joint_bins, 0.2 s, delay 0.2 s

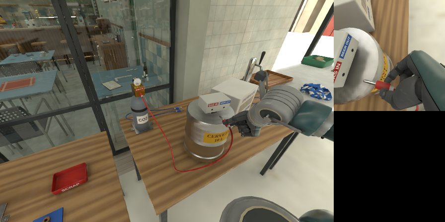R joints 82 141 -74 137 -104 70 -41, 241 -516 314, 73 6 -68, -38 -79 -48, 3, tips 17 34 124, 17 59 125, 7 45 63, -10 43 56, -22 42 51. Torso joints 730. Base. Head -44 36. Camera 112 -66 668, 58 -56 -59, -70 -72 0

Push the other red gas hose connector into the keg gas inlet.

128 128 128 128 128 128 128 0 128 128 128 128 128 128 128 128 128 128 128 128 128 128 128 128 128 128 128 128 128
